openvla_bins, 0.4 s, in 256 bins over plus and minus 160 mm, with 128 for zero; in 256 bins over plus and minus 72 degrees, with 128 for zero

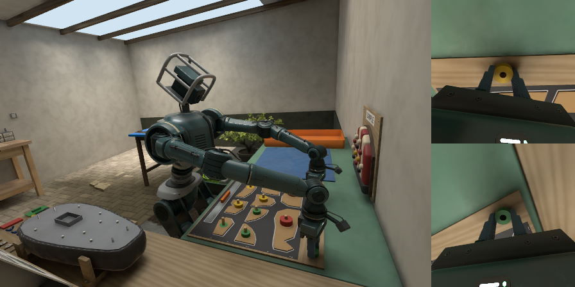R 313 342 699, 9 96 25, -65 25 -72, 31. L 472 242 1022, 10 96 25, -64 26 -72, 36. Base. Camera 559, -10 -96 -25

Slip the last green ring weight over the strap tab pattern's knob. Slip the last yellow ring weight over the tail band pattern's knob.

127 117 125 128 128 128 49 127 117 125 128 128 128 61 128 128 128
